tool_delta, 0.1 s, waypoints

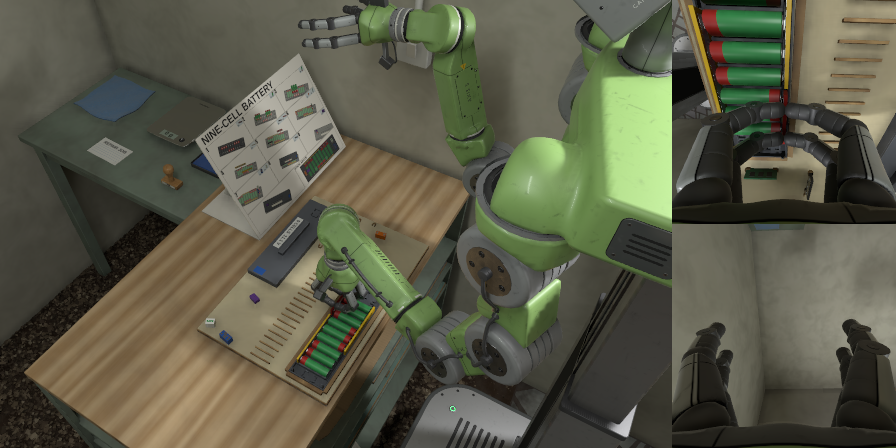R -18 570 1048, -84 18 51, -52 0 -85, 126, tips 18 -74 147, 18 74 147, -18 74 147, -18 -74 147. L 1 1082 731, 0 100 0, -85 0 52, 0, tips 18 8 131, 18 -7 131, -18 -7 131, -18 8 131. Base. Camera 1120, 0 75 67, 100 0 0

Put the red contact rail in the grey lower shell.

R500500500 L499501503501498500500t500495497i500509495m500508494r500492495 B500500500
